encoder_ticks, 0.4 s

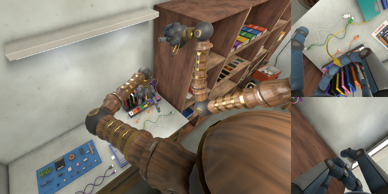R joints -12 31 8 135 -7 -99 -2, 750 -207 640, 91 0 -42, 42 0 91, 0, tips 0 33 117, 17 0 179, 1 -8 152, -17 0 179. L joints 21 67 -94 86 69 -84 -12, 681 -15 225, -1 -2 -100, -20 98 -2, 10, tips 0 15 162, 117 0 177, 0 -15 162, -119 0 176. Torso joints 642. Base. Camera 138 368 1020, 55 -38 -74, -59 -81 -3
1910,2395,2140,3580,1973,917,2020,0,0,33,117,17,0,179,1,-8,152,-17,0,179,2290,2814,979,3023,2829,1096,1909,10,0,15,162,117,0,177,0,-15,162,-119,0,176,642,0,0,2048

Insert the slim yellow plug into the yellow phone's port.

1901,2302,2143,3591,1977,998,2039,0,0,35,122,18,0,179,0,-20,140,-17,0,179,2333,2806,1013,3065,2823,1050,2205,0,0,2,151,117,0,177,0,5,145,-120,0,176,641,0,0,2048
